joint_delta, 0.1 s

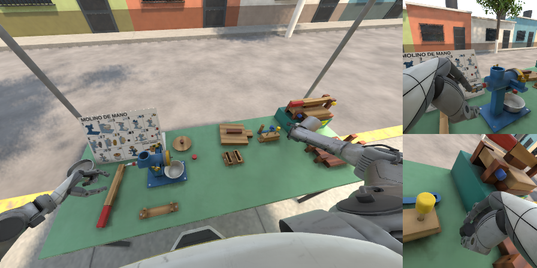R joints 22 66 -48 64 40 -37 70, 587 -728 58, 0 3 -100, 70 -71 -2, 22, tips 16 32 134, 26 71 135, 7 70 135, -11 44 63. L joints -26 50 9 131 89 -37 -1, 422 333 212, 17 -67 -72, -93 13 -34, 20, tips 14 -25 134, 17 -76 135, 7 -47 80, -10 -43 71. Torso joints 823. Base. Head -12 49. Camera 130 -17 759, 64 -13 -75, -20 -98 0

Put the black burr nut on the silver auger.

R461558529637540439542485t502524491i497486496m500490496r500501498 L500500500500499500501501t500500500i500500500m500500500r500500500 B500500500 E500500
